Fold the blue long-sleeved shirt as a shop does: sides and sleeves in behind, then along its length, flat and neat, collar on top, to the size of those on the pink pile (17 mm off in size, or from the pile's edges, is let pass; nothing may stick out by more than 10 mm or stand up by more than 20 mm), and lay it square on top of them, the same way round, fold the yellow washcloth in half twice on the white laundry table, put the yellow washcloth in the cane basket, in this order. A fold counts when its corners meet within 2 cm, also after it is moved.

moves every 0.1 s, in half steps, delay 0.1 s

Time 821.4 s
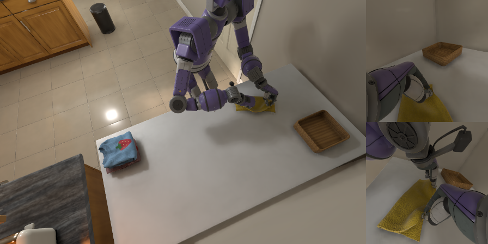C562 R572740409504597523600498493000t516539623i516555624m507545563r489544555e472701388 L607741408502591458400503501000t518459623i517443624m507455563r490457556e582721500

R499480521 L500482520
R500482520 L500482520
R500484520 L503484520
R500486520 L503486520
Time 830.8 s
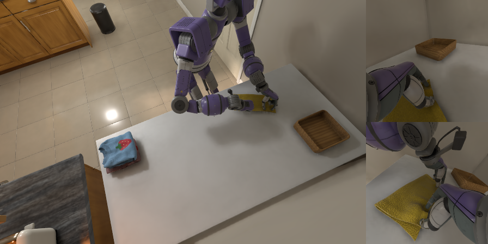C562 R572752407500597524599498511018t515524625i515570625m506544574r490540566e474701387 L610753405497591458401503514017t515476624i515431625m506457574r490460566e585721504

hold
Rt500500501
R500502500
Rt500499501
Lt500500501
R499502498t500499500
hold
Lt499500500
R500502500500498500500
R500504500 L500502497
R498504501500498500500 L500502497501502502500
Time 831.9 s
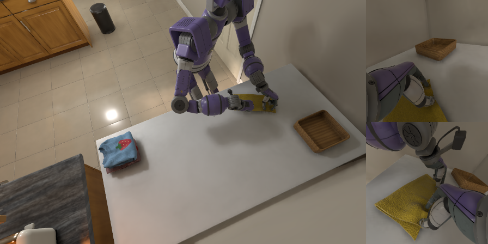C562 R571753407500597524599498512018t515524625i515570625m506544574r490540566e474701387 L610753405497591458401503514017t515476625i515431625m506457574r490460566e585721504

hold
Rt499497499i499501500 L500502500i500499500
R498504501500502500500 Lt500501499
R496504501500504500500t499495500i500503500 L502502499t500502499i500498500
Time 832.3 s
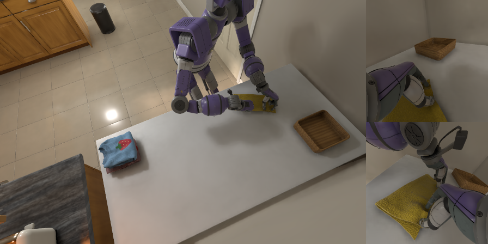C562 R571753407500597524599498512018t516524624i515570625m506544574r490540566e474701387 L610753405496591458401502515017t515476625i515430625m506457574r490460566e585721504

R496502501500506500500 L502502499500502500500
Rt499494501i500504500 L503502498t499503500i499498500
R497504502500504500500t499494500 Li499498501
R496504501500504500500t500493500i500504500 Lt499503501i499497501
